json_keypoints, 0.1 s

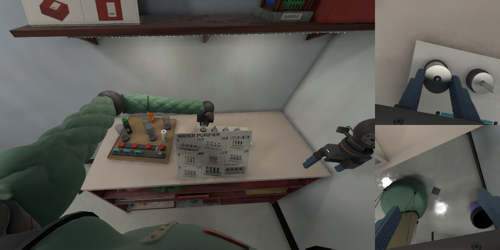R 438 -500 316, 0 0 -100, 0 -100 0, 110. L 811 -35 103, 26 1 -97, 4 -100 0, 36. Base. Head 7 47. Camera 141 4 819, 67 8 -74, 12 -99 0
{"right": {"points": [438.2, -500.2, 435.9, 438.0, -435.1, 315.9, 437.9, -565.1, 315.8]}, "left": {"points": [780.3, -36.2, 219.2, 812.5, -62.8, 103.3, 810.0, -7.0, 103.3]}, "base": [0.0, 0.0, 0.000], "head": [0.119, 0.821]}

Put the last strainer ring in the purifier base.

{"right": {"points": [437.8, -500.3, 435.8, 437.7, -435.3, 315.8, 437.7, -565.3, 315.8]}, "left": {"points": [780.4, -36.0, 203.3, 812.5, -57.6, 87.4, 810.4, -11.8, 87.4]}}
